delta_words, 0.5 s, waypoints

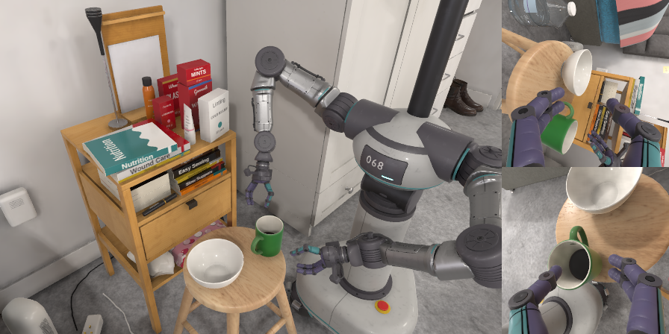R 35 676 768, -10 80 -59, -78 31 54, 44, tips 0 -28 96, 8 27 97, -8 27 97. L 124 669 559, -92 37 13, -37 -93 5, 40, tips 0 26 96, 8 -25 97, -8 -25 97. Camera 1270, 1 58 81, 100 -2 0

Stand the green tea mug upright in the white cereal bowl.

R right 1 down 42 near 9 close 17t500509500i500491500m500491500 L right 0 open 1t500500500i500500500m500500500
